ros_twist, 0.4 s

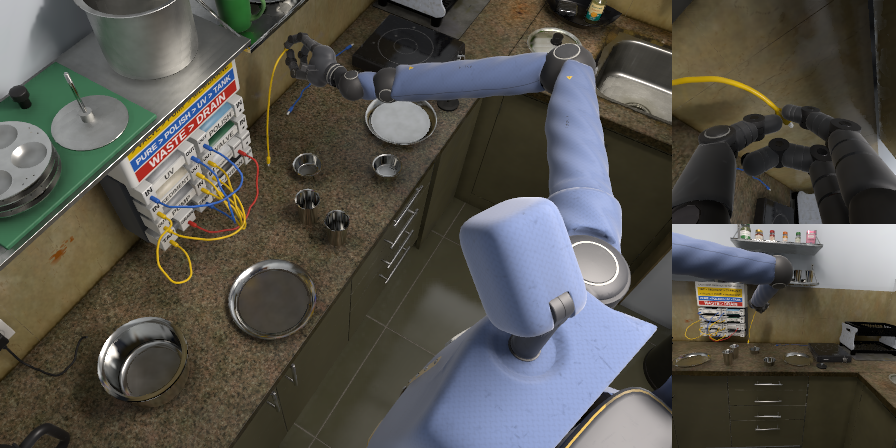R 1082 -416 405, 99 -2 -16, 13 -53 84, 0, tips 0 -14 171, 15 6 173, -15 -25 119. Base. Camera 9 381 1502, 41 -37 -83, -67 -75 0

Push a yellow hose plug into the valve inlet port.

twist: {linear: {x: -0.044, y: 0.025, z: -0.114}, angular: {x: -0.12, y: 0.36, z: 0.37}}
gripper: {position: 0.000}
thumb: {thumb_x: 0.000, thumb_y: 0.000, thumb_z: 0.000}
index: {index_x: 0.000, index_y: 0.000, index_z: 0.000}
middle: {middle_x: 0.000, middle_y: 0.000, middle_z: 0.000}
cmd_vel: {linear: {x: 0.000, y: 0.000}, angular: {z: 0.000}}
